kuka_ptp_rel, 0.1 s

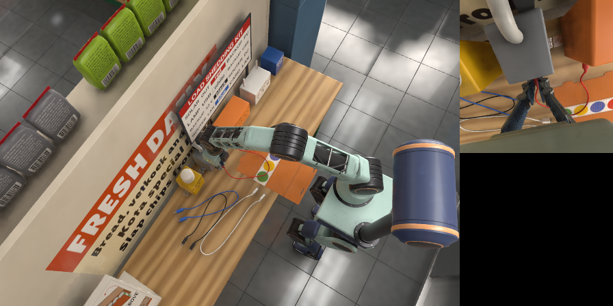R joints -28 44 -18 93 18 48 3, 540 145 56, -3 0 -100, -1 -100 0, 11. Torso joints 395. Base. Camera 166 489 1451, 24 -27 -93, -85 -52 -7

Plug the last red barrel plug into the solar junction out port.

PTP_REL {A1 0.04, A2 0.26, A3 0.02, A4 -0.48, A5 -0.01, A6 0.22, A7 0.08}
GRIP(0.0)
